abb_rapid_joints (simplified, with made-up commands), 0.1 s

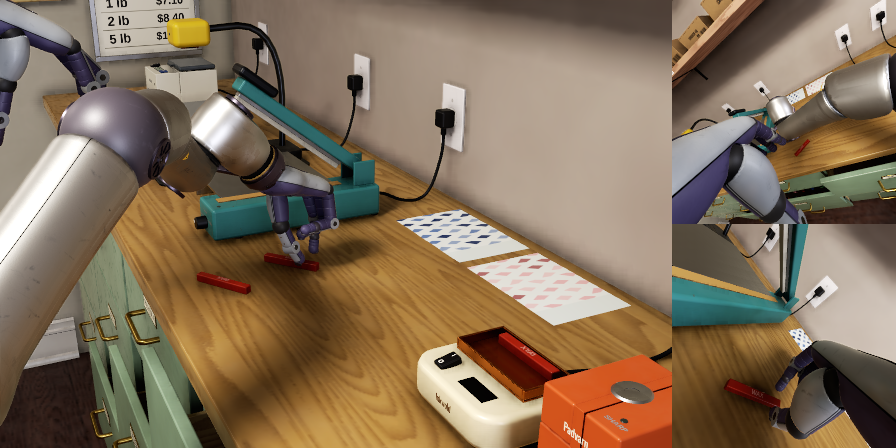R joints -6 52 71 -73 44 71, 740 -288 33, 2 -17 -99, 91 -41 8, 5, tips 17 33 137, 24 71 137, 5 37 98, -11 31 88. L joints -52 26 83 -31 54 32, 455 -89 275, 0 0 -100, -88 48 0, 106, tips 17 12 136, 28 -115 137, 6 -116 138, -18 -116 134. Camera -282 -661 492, 89 29 -36, 30 -95 -1
T_ROB_R: MoveAbsJ [-5.8,51.7,70.7,-72.5,44.0,70.6], v10, fine, tool0;
T_ROB_R: g_MoveTo 4.7;
T_ROB_R: Set_thumb [16.9,32.6,136.5];
T_ROB_R: Set_index [24.2,70.7,137.4];
T_ROB_R: Set_middle [5.5,36.8,98.2];
T_ROB_R: Set_ring [-10.9,30.7,88.0];
T_ROB_L: MoveAbsJ [-52.2,26.2,83.0,-30.9,54.2,32.3], v10, fine, tool0;
T_ROB_L: g_MoveTo 105.6;
T_ROB_L: Set_thumb [16.5,12.1,135.8];
T_ROB_L: Set_index [28.4,-114.9,137.3];
T_ROB_L: Set_middle [5.5,-115.6,137.8];
T_ROB_L: Set_ring [-17.6,-116.1,133.8];

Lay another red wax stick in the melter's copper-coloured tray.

T_ROB_R: MoveAbsJ [-5.4,53.0,70.0,-73.1,43.9,70.6], v100, fine, tool0;
T_ROB_R: g_MoveTo 0.0;
T_ROB_R: Set_thumb [16.9,38.0,135.5];
T_ROB_R: Set_index [23.7,67.0,136.4];
T_ROB_R: Set_middle [5.5,35.4,95.7];
T_ROB_R: Set_ring [-10.9,30.3,86.5];
T_ROB_L: MoveAbsJ [-52.2,26.2,82.9,-30.9,54.2,32.2], v10, fine, tool0;
